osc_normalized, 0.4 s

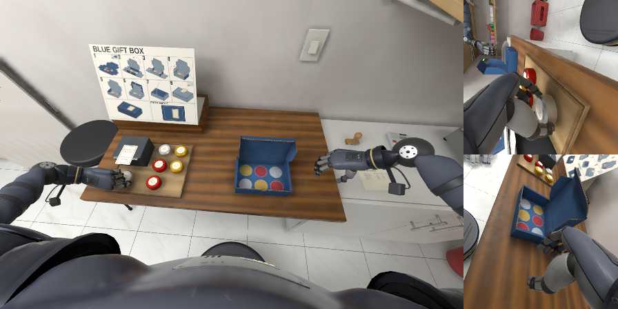R 421 -296 996, 0 0 -100, 30 95 0, 52, tips 15 13 125, 21 80 126, 4 81 126, -13 81 122, -28 83 109. L 373 482 892, 60 -19 -78, 30 95 0, 34, tips 15 -12 125, 15 -79 125, 6 -44 63, -10 -42 56, -22 -41 51. Base. Head 7 57. Camera 120 8 1546, 54 6 -84, 11 -99 0

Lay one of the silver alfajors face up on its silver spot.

[0.000, 0.000, 0.000, 0.000, 0.000, 0.000, -0.09, 0.000, 0.000, 0.000, 0.000, 0.000, 0.000, 0.000, 0.000, 0.000, 0.000, 0.000, 0.000, 0.000, 0.000, 0.000, 0.009, -0.018, 0.115, 0.000, 0.000, 0.000, 0.60, 0.000, 0.000, 0.000, 0.000, 0.000, 0.000, 0.000, 0.000, 0.000, 0.000, 0.000, 0.000, 0.000, 0.000, 0.000, 0.000, 0.000, 0.000, 0.000, 0.000]
